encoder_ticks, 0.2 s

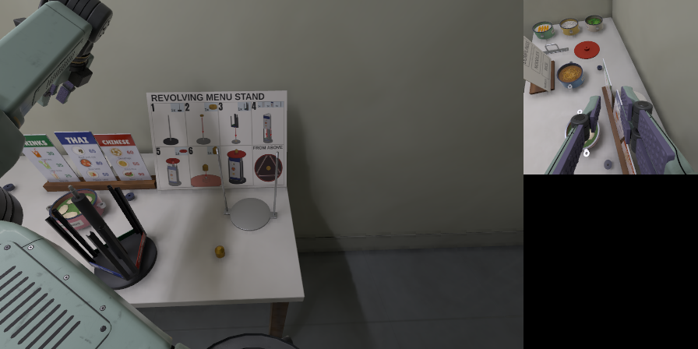R joints -64 113 81 70 119 95 -73, 802 426 327, 23 71 -66, 95 -31 0, 26. Torso joints 615. Base. Camera 239 -8 552, 74 -7 -67, -9 -100 0
1321,3333,2966,2842,3403,3130,1213,26,615,0,0,2048

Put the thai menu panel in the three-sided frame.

1440,3300,3046,2682,3459,3136,1164,26,615,0,0,2048
